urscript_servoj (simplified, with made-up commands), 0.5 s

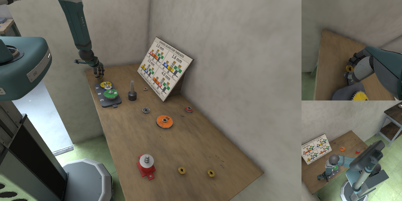R joints -63 66 108 -31 0, 280 468 37, 0 0 -100, 46 89 0, 21, tips 15 25 124, 24 60 125, 6 61 125. Torso joints 865. Base. Camera 373 -461 571, 24 73 -64, 97 -25 8
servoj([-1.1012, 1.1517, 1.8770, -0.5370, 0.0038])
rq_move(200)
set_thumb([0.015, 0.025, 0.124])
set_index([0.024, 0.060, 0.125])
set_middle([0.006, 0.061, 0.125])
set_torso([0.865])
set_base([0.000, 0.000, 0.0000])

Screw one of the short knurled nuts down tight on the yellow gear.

servoj([-0.9672, 1.0094, 2.1098, -0.6242, 0.0030])
rq_move(240)
set_thumb([0.016, 0.037, 0.121])
set_index([0.023, 0.055, 0.124])
set_middle([0.006, 0.054, 0.122])
set_base([0.000, 0.000, 0.0005])
